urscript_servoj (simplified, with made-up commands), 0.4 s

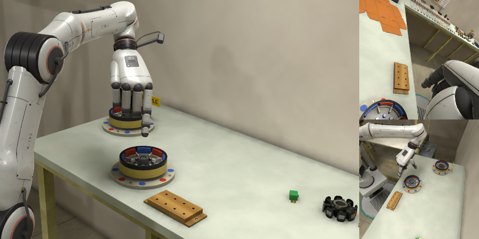R joints -45 21 72 -92 157 69, 470 271 1032, -1 0 -100, -14 -99 0, 99, tips 21 -16 175, 21 147 177, 9 62 105, -14 57 94, -30 55 84. Torso joints 371. Base. Camera 12 -907 1544, 41 83 -37, 90 -43 4
servoj([-0.7782, 0.3689, 1.2542, -1.5992, 2.7447, 1.2100])
rq_move(69)
set_thumb([0.021, -0.016, 0.175])
set_index([0.021, 0.147, 0.177])
set_middle([0.009, 0.062, 0.105])
set_ring([-0.014, 0.057, 0.094])
set_little([-0.030, 0.055, 0.084])
set_torso([0.371])
set_base([0.000, 0.000, 0.0000])

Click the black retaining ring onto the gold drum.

halt
